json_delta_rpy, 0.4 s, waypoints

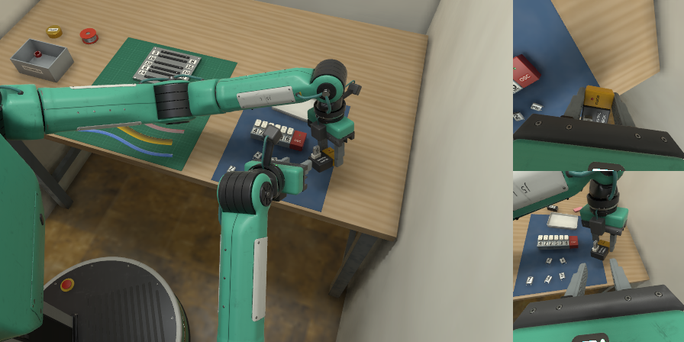R 664 55 207, 63 50 -59, 75 -57 32, 39. L 785 123 97, 7 -28 -96, 32 -90 29, 44. Camera 474 -360 896, 13 52 -85, 97 -26 -1

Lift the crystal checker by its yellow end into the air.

{"right": {"position": {"x": 6.2, "y": 4.6, "z": -3.6}}, "left": {"position": {"x": -8.1, "y": 1.2, "z": 13.0}, "rotation": {"roll": -3.3, "pitch": 4.2, "yaw": 17.3}, "grip": 0.31}}
